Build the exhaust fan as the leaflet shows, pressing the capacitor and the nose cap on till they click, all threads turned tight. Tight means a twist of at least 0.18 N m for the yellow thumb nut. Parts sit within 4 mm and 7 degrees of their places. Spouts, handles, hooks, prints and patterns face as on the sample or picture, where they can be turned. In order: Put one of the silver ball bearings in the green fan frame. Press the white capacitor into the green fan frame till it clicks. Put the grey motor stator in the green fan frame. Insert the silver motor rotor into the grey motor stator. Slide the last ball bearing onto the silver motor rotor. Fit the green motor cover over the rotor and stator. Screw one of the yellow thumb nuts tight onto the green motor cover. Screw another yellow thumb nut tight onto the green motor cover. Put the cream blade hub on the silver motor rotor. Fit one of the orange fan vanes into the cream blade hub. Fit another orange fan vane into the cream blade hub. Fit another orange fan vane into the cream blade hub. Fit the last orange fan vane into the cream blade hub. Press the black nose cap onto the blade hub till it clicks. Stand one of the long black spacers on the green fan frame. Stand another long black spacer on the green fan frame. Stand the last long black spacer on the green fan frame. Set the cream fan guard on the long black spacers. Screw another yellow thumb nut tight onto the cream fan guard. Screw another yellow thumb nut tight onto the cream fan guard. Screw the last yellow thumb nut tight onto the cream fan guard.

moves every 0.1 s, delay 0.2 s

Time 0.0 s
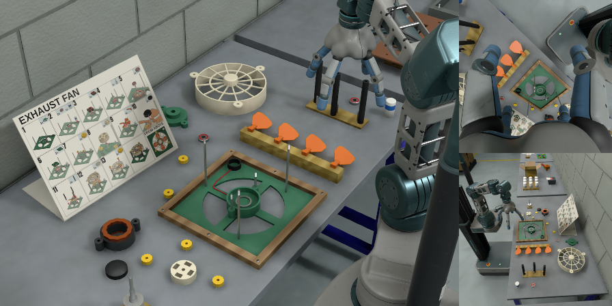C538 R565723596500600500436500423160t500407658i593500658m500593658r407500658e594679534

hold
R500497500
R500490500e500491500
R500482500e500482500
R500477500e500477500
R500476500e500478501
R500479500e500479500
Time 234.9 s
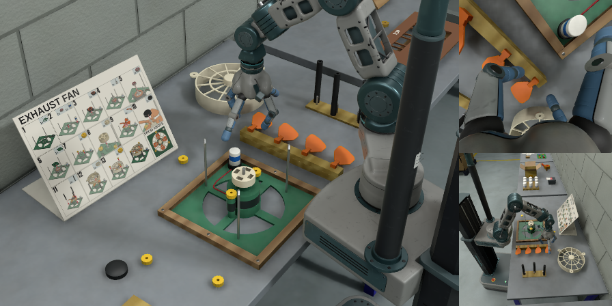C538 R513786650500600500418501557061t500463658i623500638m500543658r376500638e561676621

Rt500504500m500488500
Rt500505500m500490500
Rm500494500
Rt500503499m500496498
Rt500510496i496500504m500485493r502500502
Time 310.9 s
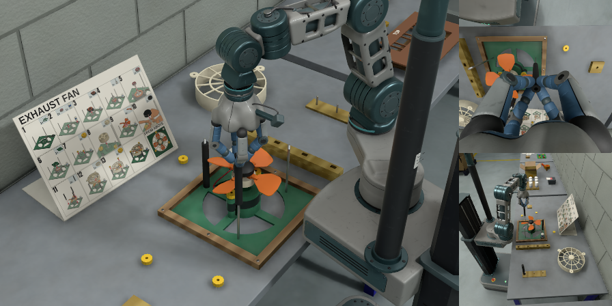C538 R504744554500600500401500486010t500486656i516500656m500515656r487500657e565670590

R502545500
R501538500
R500529500
R500519500
R500512500
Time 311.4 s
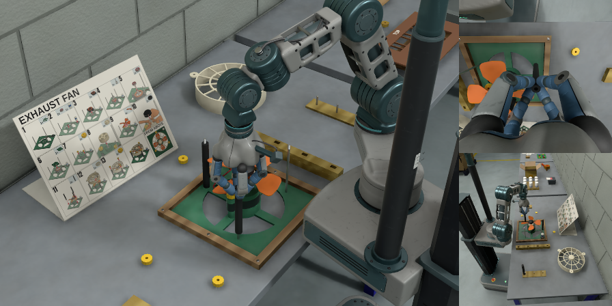C538 R504764554500600500401500486010t500486656i516500656m500515656r487500657e562673588

R500506500
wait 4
Rt500507496i488500494m500487493r513500493
R500500500t500501500i499500500m500499500r501500500
Rt500498500i502500500m500502500r498500500
Rt500496500i504500500m500504500r496500500
Ri504500499m500504499r496500499
R500500500500499500500t500497500
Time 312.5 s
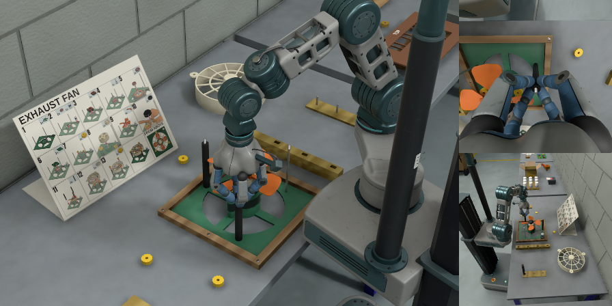C538 R504768554500600500401500486013t500484657i517500657m500517657r485500658e561674587

Rt500498500i501500500m500502500r496500500
Rt500498501i501500501m500502501r496500501
R500498500t500498501
R500490500t500498501i501500501
R501480501
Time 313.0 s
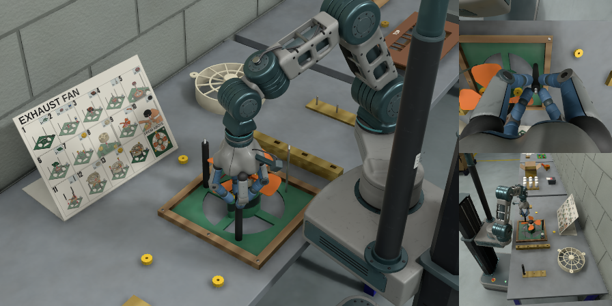C538 R504769554500600500401500485022t500480657i521500656m500521656r480500657e561674587

R502476503
R505477507t500497500i502500500m500503500r497500500
R514482519
R525486532t500498500i502500500r498500500
R531490539
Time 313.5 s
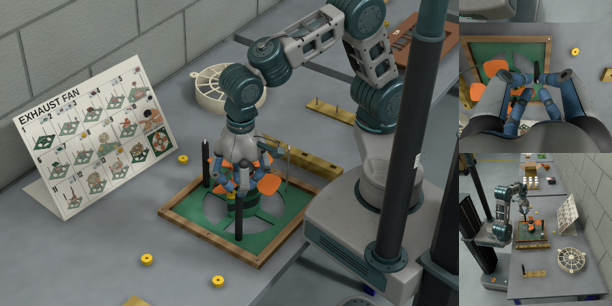C538 R506758556500600500401500485027t500477658i523500657m500523657r477500658e567671591

R533492542
R533495543
R533496544e543496508
R533497543
R534497542
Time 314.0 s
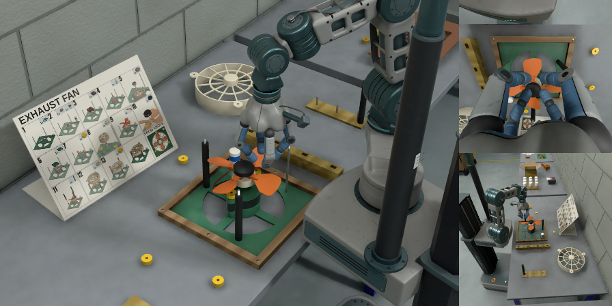C538 R520754575499600500401499485030t500476658i524500657m500524657r476500658e585667598

R533498543
R533498544
R533499543
R533500543
R533500543
